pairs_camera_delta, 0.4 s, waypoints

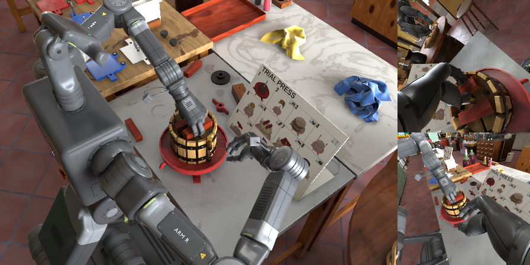R 94 63 1087, -66 38 65, 16 -77 62, 13, tips 15 33 124, 24 61 125, 6 61 126, -10 40 66, -21 39 60. L -18 -13 1299, 14 52 84, -59 -64 50, 23, tips 15 -27 124, 24 -65 125, 7 -65 125, -11 -43 56, -22 -42 51. Base. Camera 1185, 0 -63 -78

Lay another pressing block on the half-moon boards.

R: position x=+0 y=+0 z=+0 grip=-1 thumb thumb_x=+0 thumb_y=+0 thumb_z=+0 index index_x=+0 index_y=+0 index_z=+0 middle middle_x=+0 middle_y=-1 middle_z=+0 ring ring_x=+0 ring_y=+0 ring_z=+0 little little_x=+0 little_y=+0 little_z=+0 | L: position x=+0 y=+12 z=+16 rotation rx=+0.0 ry=+0.0 rz=+0.0 grip=-14 thumb thumb_x=+2 thumb_y=-14 thumb_z=-4 index index_x=-1 index_y=+8 index_z=-2 middle middle_x=+0 middle_y=+6 middle_z=-2 ring ring_x=+0 ring_y=+0 ring_z=+0 little little_x=+1 little_y=+1 little_z=+1 | base forward=+0 left=+0 turn_left=+0.0
